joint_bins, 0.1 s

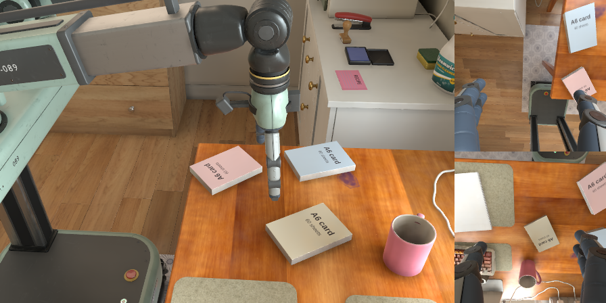R joints 6 101 161 0 -98 -101, 628 -234 996, 5 0 -100, -9 100 0, 126, tips 0 -75 146, 12 74 147, -12 74 147. L joints 9 103 166 0 -103 81, 614 255 1015, 0 0 -100, 0 -100 0, 126, tips 0 75 145, 12 -74 147, -12 -74 147. Torso joints 616. Camera 609 -828 1479, -7 79 -62, 100 8 -2

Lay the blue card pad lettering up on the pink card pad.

121 125 131 128 134 131 255 128 128 128 128 128 128 128 128 128 128 128 128 128 128 128 255 128 128 128 128 128 128 128 128 128 128
